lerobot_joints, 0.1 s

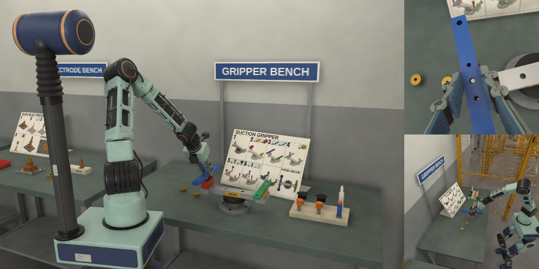R joints -25 30 -51 125 104 23 83, 559 -165 1012, 59 -15 -79, -25 -97 1, 27. Torso joints 404. Base. Camera -952 -464 1581, 95 20 -25, 20 -98 -3
{"j1.pos": -25.4, "j2.pos": 29.8, "j3.pos": -51.3, "j4.pos": 125.3, "j5.pos": 104.2, "j6.pos": 23.0, "j7.pos": 83.0, "grip.pos": 20, "t1.pos": 403.7, "forward.pos": 0.0, "left.pos": 0.0, "turn_left.pos": 0.0}

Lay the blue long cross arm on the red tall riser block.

{"j1.pos": -25.5, "j2.pos": 30.1, "j3.pos": -51.4, "j4.pos": 125.7, "j5.pos": 105.5, "j6.pos": 23.3, "j7.pos": 81.8, "grip.pos": 12, "t1.pos": 403.8, "forward.pos": 0.1, "left.pos": 0.0, "turn_left.pos": 0.0}
